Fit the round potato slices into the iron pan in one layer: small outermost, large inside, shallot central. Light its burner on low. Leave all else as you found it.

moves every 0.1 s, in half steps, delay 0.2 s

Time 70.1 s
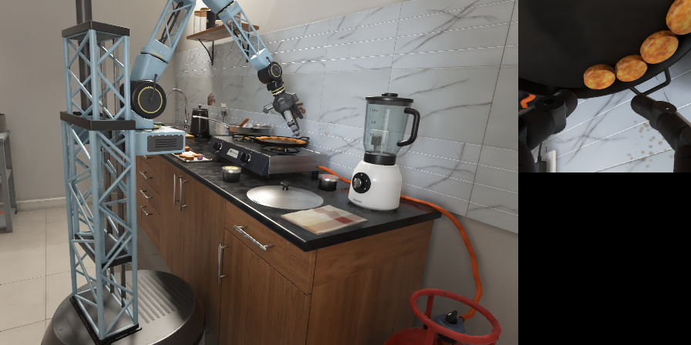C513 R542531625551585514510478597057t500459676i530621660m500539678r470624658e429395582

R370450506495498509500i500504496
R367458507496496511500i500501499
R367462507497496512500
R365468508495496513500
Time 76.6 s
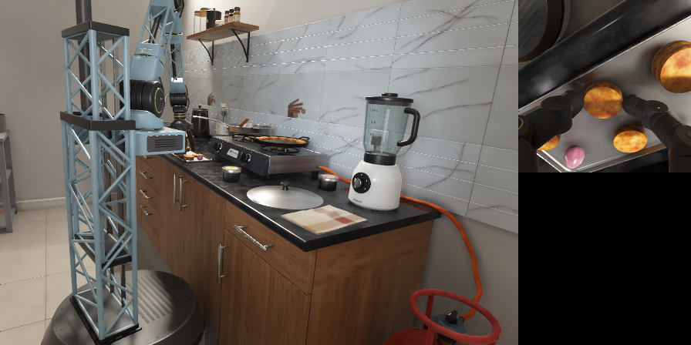C513 R405579665510599499502501600040t500466676i530611668m500529677r470609668e397406618

R499496503i500496502r500494504
R498484501t500505499i500497501m500495499r500496502
R495466498
R487438495i500497502
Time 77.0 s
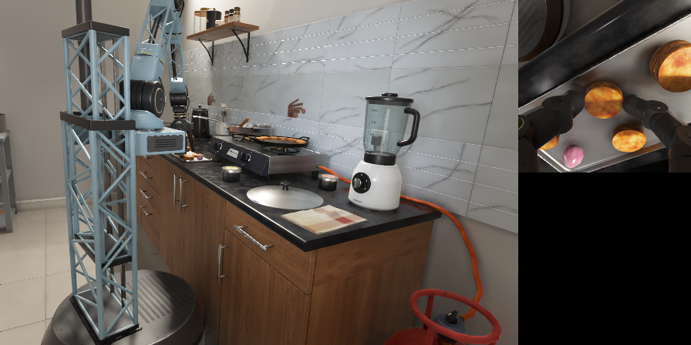C513 R405578666510599499502500600039t500467676i530605672m500529677r470602673e397405617

R476414496502502499500i500497502m500494499
R464390490502506499500
R460374486500510500500
R469364481500514500500
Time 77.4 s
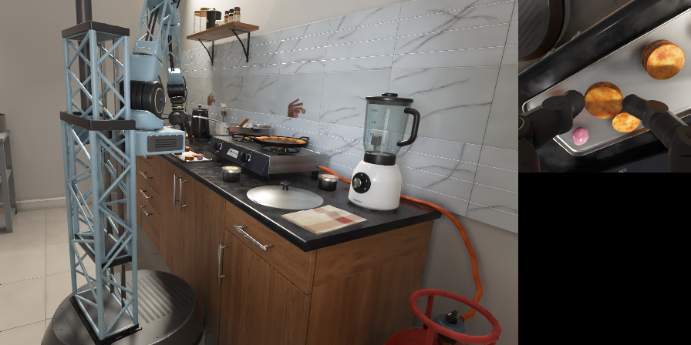C513 R402565665511599500503499600039t500467676i530601673m500529677r470600674e396399607

R484362476500516500500
R511364471502516499500
R537370467502518499500
R572386464501520502500
